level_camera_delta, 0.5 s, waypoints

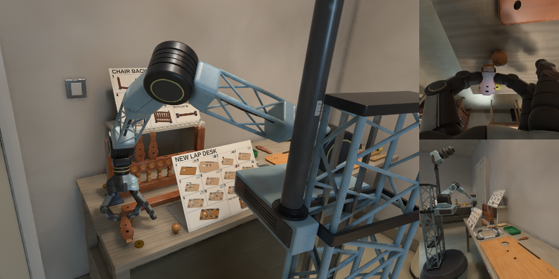R -282 676 888, 7 97 -21, 90 3 43, 20, tips 0 -25 157, 30 103 173, 0 19 159, -30 104 172. Base. Camera 1469, 2 35 93, 100 -6 0

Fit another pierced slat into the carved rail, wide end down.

R527434574532463517485t500516492i500495503m500475486r500493503 B500500500
